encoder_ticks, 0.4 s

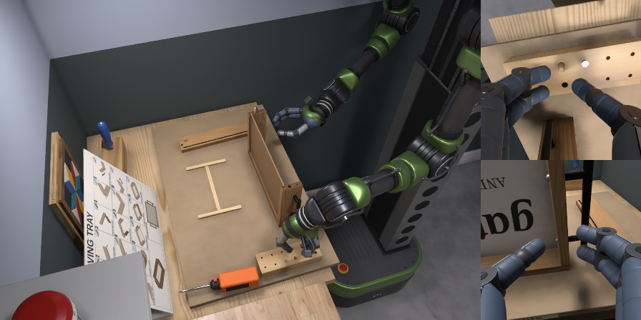R joints -26 -39 108 138 -15 -44, 391 -127 974, 97 -8 -21, -8 -100 1, 31, tips 0 -25 145, 12 24 146, -12 24 147. L joints 15 -3 108 20 -70 149, 497 297 947, 0 0 -100, 97 -26 0, 22, tips 0 20 146, 12 -19 146, -12 -19 147. Torso joints 752. Base. Camera 769 755 1951, -17 -62 -77, -96 29 -3
1755,1599,3280,3624,1876,1551,31,0,-25,145,12,24,146,-12,24,147,2219,2016,3276,2273,1249,3746,22,0,20,146,12,-19,146,-12,-19,147,752,0,0,2048

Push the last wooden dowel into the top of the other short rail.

1756,1599,3280,3624,1876,1551,32,0,-25,145,12,24,147,-12,24,147,2218,2012,3225,2280,1301,3727,8,0,9,142,12,-11,144,-12,-11,144,752,0,0,2048
